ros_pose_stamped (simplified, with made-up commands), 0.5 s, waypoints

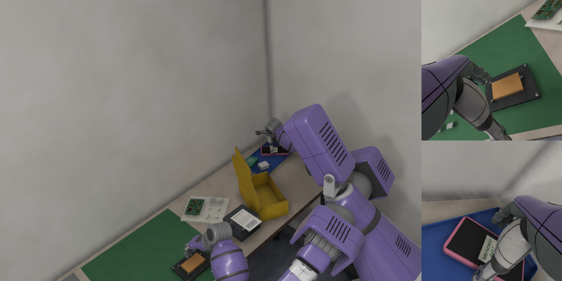R 644 -532 39, 0 0 -100, 47 -88 0, 90, tips 15 -5 124, 21 99 125, 4 99 125, -13 100 122. L 492 310 115, 0 0 -100, -100 0 0, 96, tips 15 12 123, 21 -106 124, 4 -106 125, -13 -107 122. Base. Camera -221 1036 1291, 53 -65 -55, -82 -56 -13
right_pose: {position: {x: 0.6445, y: -0.5322, z: 0.0393}, orientation: {x: 0.970, y: 0.241, z: 0.001, w: 0.001}}
right_gripper: {position: 0.0896}
right_thumb: {thumb_x: 0.0155, thumb_y: -0.0054, thumb_z: 0.1242}
right_index: {index_x: 0.0208, index_y: 0.0993, index_z: 0.1254}
right_middle: {middle_x: 0.0039, middle_y: 0.0992, middle_z: 0.1251}
right_ring: {ring_x: -0.0126, ring_y: 0.0997, ring_z: 0.1216}
left_pose: {position: {x: 0.4923, y: 0.3099, z: 0.1148}, orientation: {x: -0.707, y: 0.707, z: 0.001, w: 0.000}}
left_gripper: {position: 0.0960}
left_thumb: {thumb_x: 0.0150, thumb_y: 0.0120, thumb_z: 0.1231}
left_index: {index_x: 0.0211, index_y: -0.1057, index_z: 0.1242}
left_middle: {middle_x: 0.0040, middle_y: -0.1062, middle_z: 0.1253}
left_ring: {ring_x: -0.0126, ring_y: -0.1069, ring_z: 0.1215}
base: {forward: 0.0000, left: 0.0000, turn_left: 0.000}

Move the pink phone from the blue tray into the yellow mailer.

right_pose: {position: {x: 0.6445, y: -0.5324, z: 0.0150}, orientation: {x: 0.971, y: 0.241, z: 0.001, w: 0.001}}
right_gripper: {position: 0.0897}
right_thumb: {thumb_x: 0.0154, thumb_y: -0.0055, thumb_z: 0.1242}
right_index: {index_x: 0.0208, index_y: 0.0991, index_z: 0.1254}
right_middle: {middle_x: 0.0038, middle_y: 0.0994, middle_z: 0.1251}
right_ring: {ring_x: -0.0127, ring_y: 0.0995, ring_z: 0.1216}
left_pose: {position: {x: 0.4922, y: 0.3099, z: 0.1145}, orientation: {x: -0.707, y: 0.707, z: 0.001, w: 0.000}}
